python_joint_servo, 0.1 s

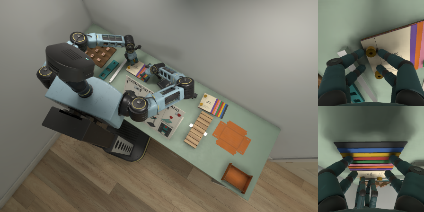R joints 73 43 -113 95 -84 25 54, 453 -74 790, 12 56 -82, -98 21 0, 69, tips 18 -43 131, 19 43 131, -19 38 131, -19 -38 131. L joints 76 10 -108 63 -92 71 -66, 502 56 797, -7 5 -100, -51 -86 -1, 25, tips 19 21 131, 19 -21 131, -19 -19 131, -19 20 131. Torso joints 726. Base. Camera -109 -419 2009, 27 12 -95, 35 -94 -2
right.servo_j([1.280, 0.744, -1.978, 1.657, -1.460, 0.445, 0.936])
right.gripper.move(0.069)
right.move_thumb(0.018, -0.043, 0.131)
right.move_index(0.019, 0.043, 0.131)
right.move_middle(-0.019, 0.038, 0.131)
right.move_ring(-0.019, -0.038, 0.131)
left.servo_j([1.332, 0.179, -1.878, 1.095, -1.600, 1.232, -1.152])
left.gripper.move(0.025)
left.move_thumb(0.019, 0.021, 0.131)
left.move_index(0.019, -0.021, 0.131)
left.move_middle(-0.019, -0.019, 0.131)
left.move_ring(-0.019, 0.020, 0.131)
torso.move(0.726)
base.move(0.000, 0.000, 0.000)

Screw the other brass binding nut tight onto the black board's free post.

right.servo_j([1.266, 0.738, -1.977, 1.642, -1.455, 0.437, 0.918])
right.move_thumb(0.019, -0.043, 0.131)
right.move_index(0.019, 0.042, 0.131)
right.move_middle(-0.019, 0.042, 0.131)
right.move_ring(-0.019, -0.042, 0.131)
left.servo_j([1.315, 0.182, -1.846, 1.090, -1.581, 1.218, -0.509])
left.gripper.move(0.026)
left.move_middle(-0.019, -0.020, 0.131)
left.move_ring(-0.019, 0.021, 0.131)
